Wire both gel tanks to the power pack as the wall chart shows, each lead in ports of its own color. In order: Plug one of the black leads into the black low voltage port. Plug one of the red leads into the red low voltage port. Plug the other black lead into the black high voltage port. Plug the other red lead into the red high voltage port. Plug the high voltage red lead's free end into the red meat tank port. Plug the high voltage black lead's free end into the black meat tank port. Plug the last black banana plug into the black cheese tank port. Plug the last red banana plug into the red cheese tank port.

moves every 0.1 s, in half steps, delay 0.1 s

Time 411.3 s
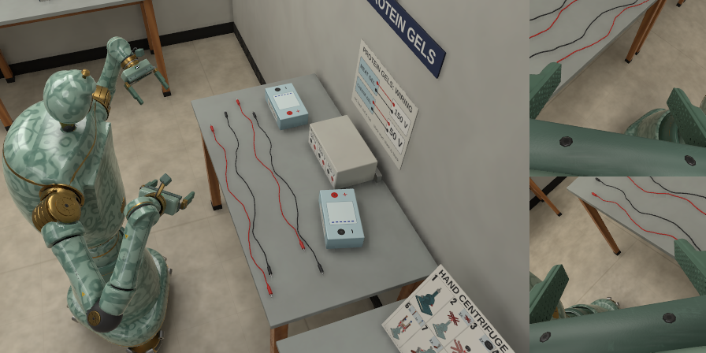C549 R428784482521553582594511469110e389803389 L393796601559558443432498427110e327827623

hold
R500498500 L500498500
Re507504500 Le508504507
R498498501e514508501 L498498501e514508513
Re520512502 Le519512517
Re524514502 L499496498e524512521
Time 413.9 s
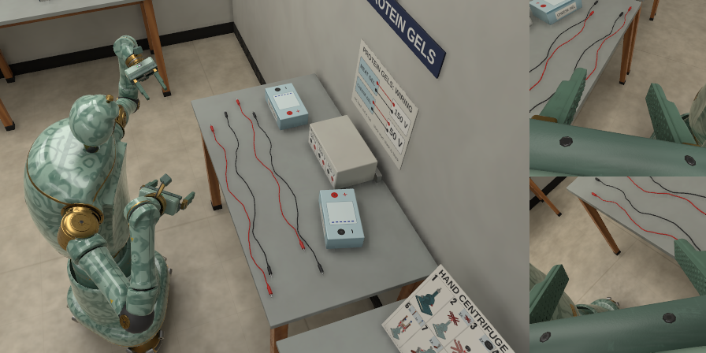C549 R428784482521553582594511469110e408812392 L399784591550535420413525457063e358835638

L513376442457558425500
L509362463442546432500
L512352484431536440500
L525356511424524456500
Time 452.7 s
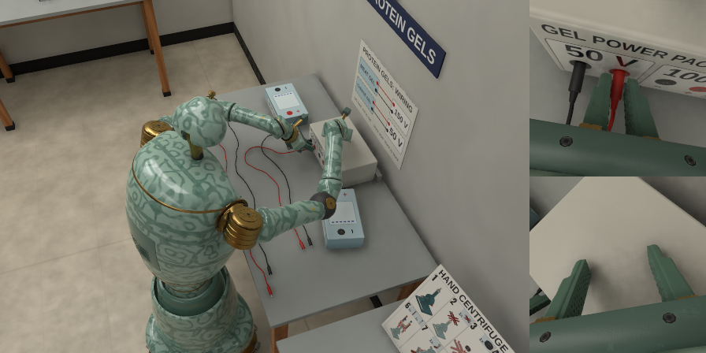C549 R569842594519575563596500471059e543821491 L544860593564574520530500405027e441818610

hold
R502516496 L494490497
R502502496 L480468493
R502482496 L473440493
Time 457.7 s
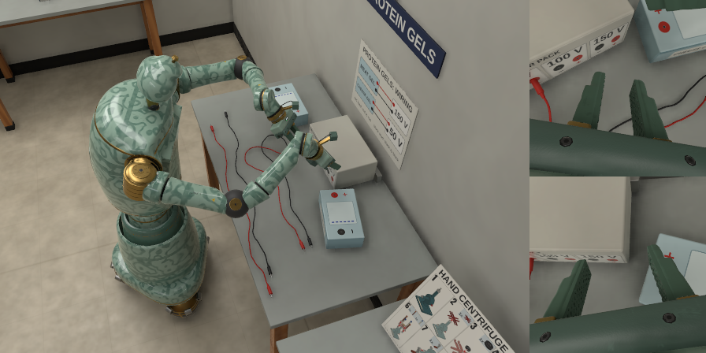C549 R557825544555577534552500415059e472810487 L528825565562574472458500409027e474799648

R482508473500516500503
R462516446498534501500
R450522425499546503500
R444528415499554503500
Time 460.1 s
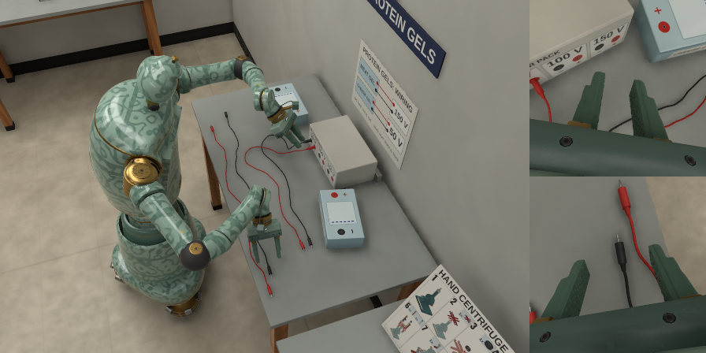C549 R499857463515581443403500475062e444809438 L528825565562574472458500409027e474799648

R502518492500500500460
R503538482500502500460
R503542482500502500467
R502538487
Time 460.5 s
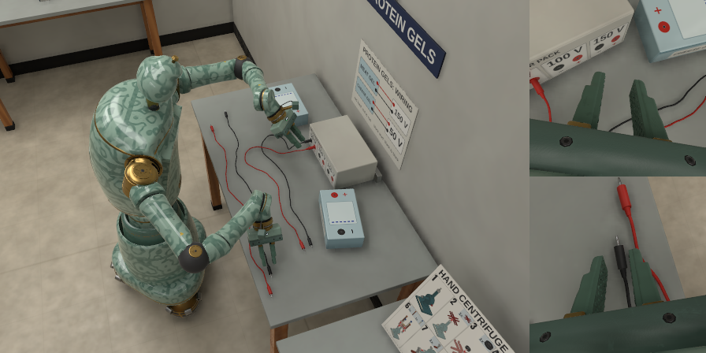C549 R499864460514581443403500477021e442813438 L528825565561574472458500409027e474799648

R500532493
R500526496
R499514498
hold
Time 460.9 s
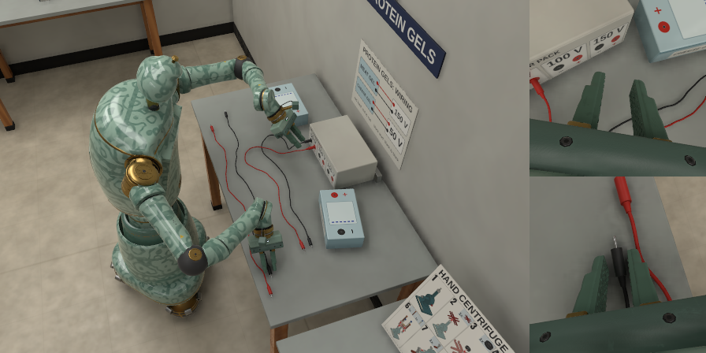C549 R500869459514581443403500476021e441816438 L528824565562574472458500409027e474799648

hold
R497502499500500500479
hold
hold
hold
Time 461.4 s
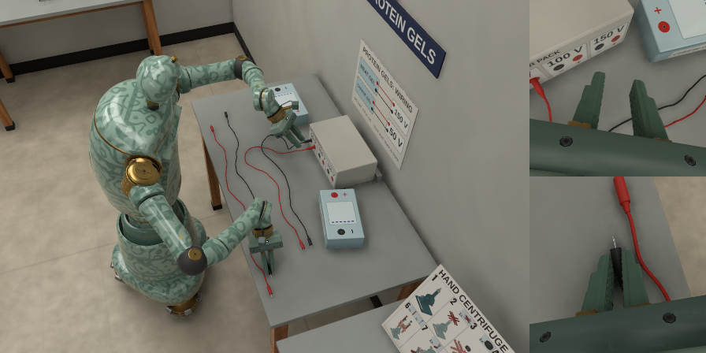C549 R499869459514581443403500476010e441816438 L528825565562574472458500409027e474799648

R500498500
R500476500
R500446500500496500500
R501420502500486500500
R503406501500476500500
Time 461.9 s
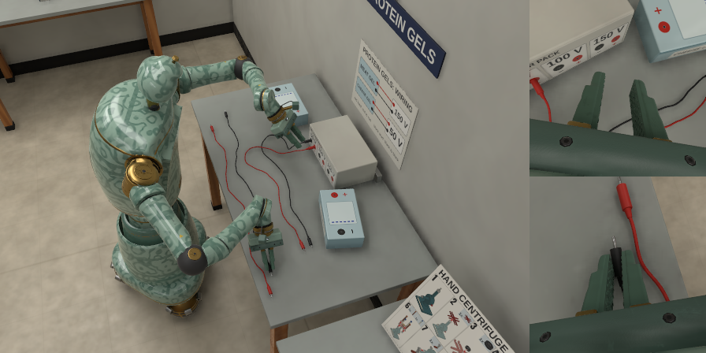C549 R500862459516581443404500474010e441811436 L528825565561574472458500409027e474799648

R505402501500462500500
R505404501500450500500
R505410504500448500500
R505420504500452500500
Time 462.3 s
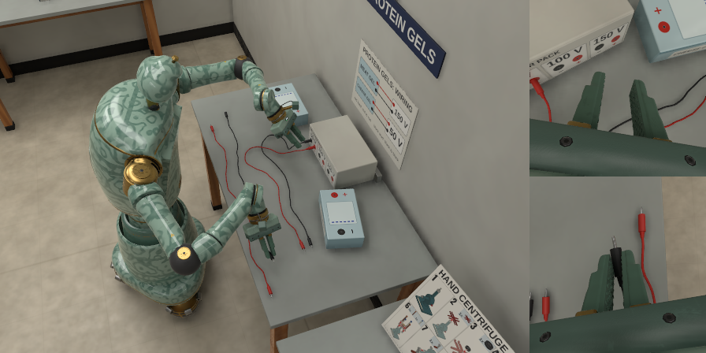C549 R501841459532581451416500445010e435804431 L528825565561574472458500409027e474799648

R505430504500458500500
R504442502499464498500
R501464502499478498500
hold
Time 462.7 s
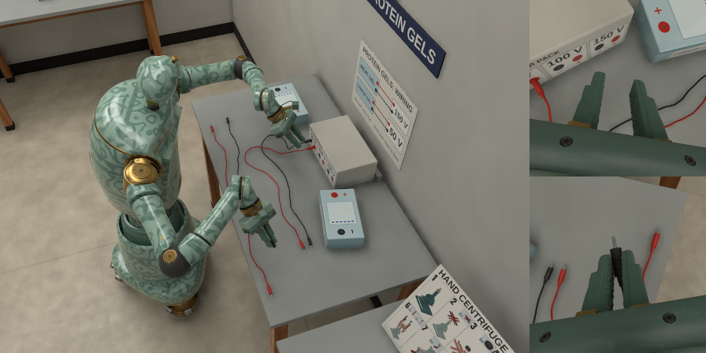C549 R502827460545581462436501423010e430801428 L528825565561574472458500409027e474799648

hold
hold
hold
hold
R514506533500490500500 L516502507500500500533
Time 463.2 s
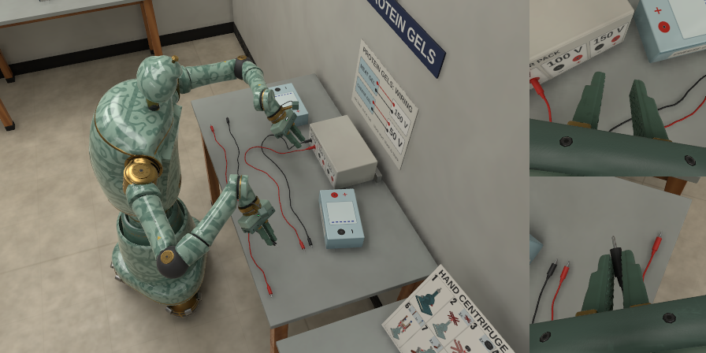C549 R502826460546581463437500423010e430801428 L528825565562574472458500409027e474799648

R531512570500482500500 L536504514
R544518592498476501500 L549508521501498502500
R547518602500472500500e569532552 L554508522
R547520609502470499500 L558508524500498500500
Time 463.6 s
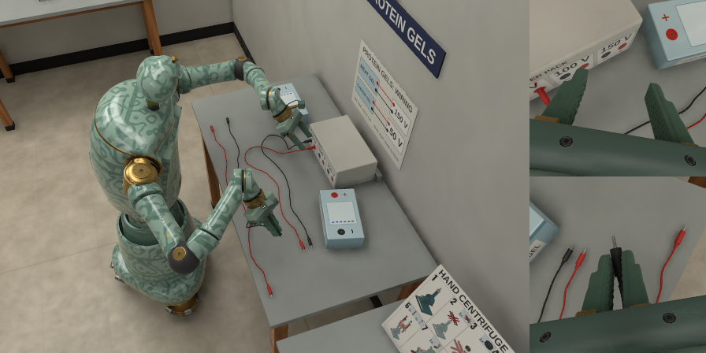C549 R510830478551581471451500413010e443806437 L538826569561574473459500409060e474801648

R549520613502470499500 L561508525500498500500
R550522615500468500500 L563510526501498502500
R549522613499468498500 L565510525501498502500
R549520613501470497500 L562512524500498500500
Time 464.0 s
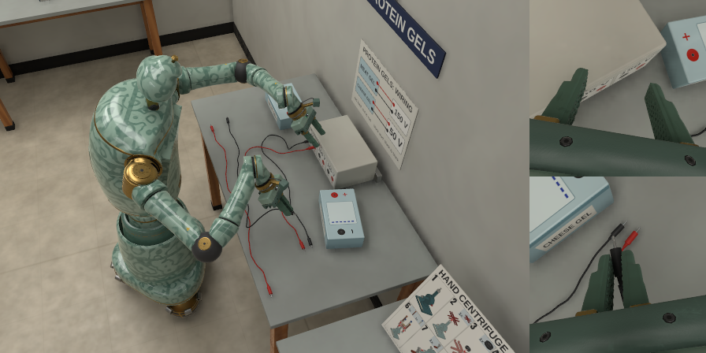C549 R520834500555581482469499405010e456813452 L551828573560575474460500408060e475802644

R549520613502470499500 L555514524500498500500
R549520613502468499500 L549518521500498500500
R549522613501468497500 L543522519500498500500
R549522613501468497500 L536526514500498500500
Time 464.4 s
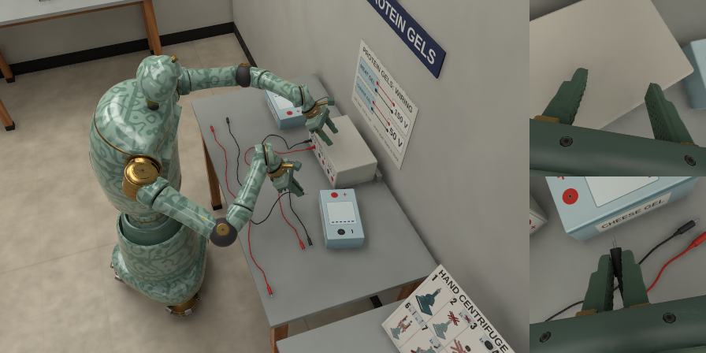C549 R530839525558581495492500400010e465818470 L563832578560576475461500408060e477803639

R548524611502470499500 L529530511500498500500
R544530597502470499500 L523530508500498500500
R541540583501472497500 L518528508
R535548565502474496500 L512524505502498499500
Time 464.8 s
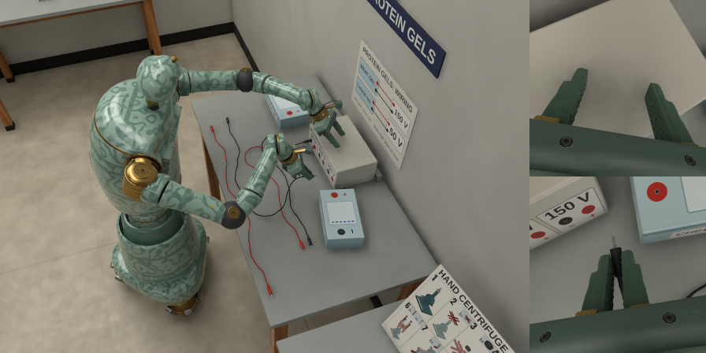C549 R540846547557582508514499401010e469820486 L570839580560576475462499407060e477806634

R531552549502478499500 L507524505
R523548533502482499500 L505520501
R517542522502486499500 L506524503501500502500
R513528511502492499500 L506526503
